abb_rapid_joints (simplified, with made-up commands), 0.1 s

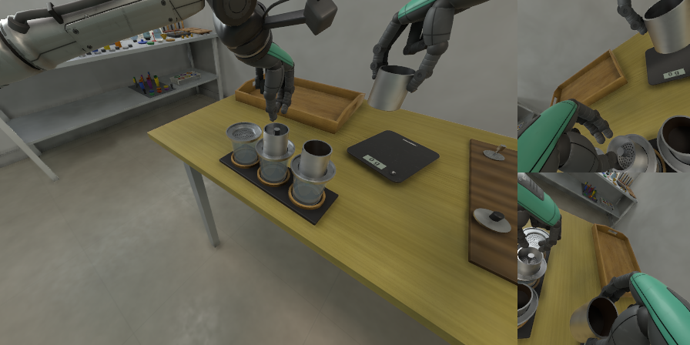R joints 129 59 -80 97 91 -81 20, 597 -233 415, 0 -1 -100, 94 34 0, 49, tips 15 13 124, 24 78 125, 7 77 125, -10 43 56, -22 42 51. L joints 120 25 -82 90 76 -70 40, 619 -37 344, 5 -5 -100, -87 48 -7, 17, tips 15 -31 125, 24 -63 126, 7 -63 126, -10 -41 66, -22 -39 60. Torso joints 101. Base. Head 0 24. Camera 238 0 529, 73 0 -68, 0 -100 0
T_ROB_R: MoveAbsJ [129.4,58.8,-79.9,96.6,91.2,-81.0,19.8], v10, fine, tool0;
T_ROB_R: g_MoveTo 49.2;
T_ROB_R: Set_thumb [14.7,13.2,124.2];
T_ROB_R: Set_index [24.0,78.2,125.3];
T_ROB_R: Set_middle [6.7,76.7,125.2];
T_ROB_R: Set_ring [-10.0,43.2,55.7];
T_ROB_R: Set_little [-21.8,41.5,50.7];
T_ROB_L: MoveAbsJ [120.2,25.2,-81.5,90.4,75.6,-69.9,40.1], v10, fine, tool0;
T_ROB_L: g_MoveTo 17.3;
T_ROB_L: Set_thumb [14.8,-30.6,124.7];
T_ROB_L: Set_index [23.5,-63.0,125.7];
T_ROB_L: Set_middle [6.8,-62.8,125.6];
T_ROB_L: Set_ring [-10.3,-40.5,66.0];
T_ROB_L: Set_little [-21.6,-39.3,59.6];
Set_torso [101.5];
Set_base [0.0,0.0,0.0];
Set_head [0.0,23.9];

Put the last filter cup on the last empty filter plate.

T_ROB_R: MoveAbsJ [129.2,57.7,-80.0,96.4,90.7,-80.7,20.8], v50, fine, tool0;
T_ROB_R: g_MoveTo 34.6;
T_ROB_R: Set_thumb [16.7,28.2,122.2];
T_ROB_R: Set_index [22.7,69.9,124.2];
T_ROB_R: Set_middle [6.8,69.6,123.4];
T_ROB_R: Set_ring [-10.2,43.5,55.5];
T_ROB_R: Set_little [-21.2,41.1,51.5];
T_ROB_L: MoveAbsJ [120.5,25.0,-81.2,89.9,76.1,-70.4,39.6], v20, fine, tool0;
T_ROB_L: g_MoveTo 19.5;
T_ROB_L: Set_thumb [14.8,-28.6,124.7];
T_ROB_L: Set_index [23.5,-65.0,125.7];
T_ROB_L: Set_middle [6.8,-64.8,125.7];
T_ROB_L: Set_ring [-10.4,-40.6,65.3];
T_ROB_L: Set_little [-20.6,-39.5,58.9];
Set_base [0.0,0.1,0.0];
